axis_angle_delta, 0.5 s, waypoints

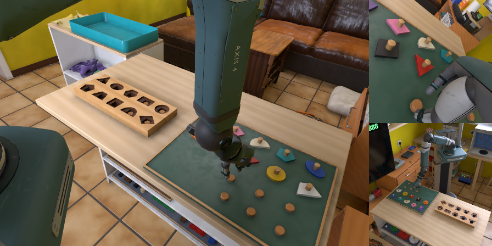R 238 -448 47, 0 0 -100, 34 -94 0, 18, tips 15 24 125, 16 70 125, 6 44 74. Base. Camera -133 -208 559, 74 -18 -64, -20 -98 5

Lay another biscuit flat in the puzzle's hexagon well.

position: -0.1 0.0 -2.2; rotation: 0.23 -0.52 0.82 0.1; gripper: 1.0; thumb: 0.0 0.6 0.0; index: -0.1 -0.5 0.0; middle: 0.0 0.0 0.0
base: 0.0 0.0 0.0
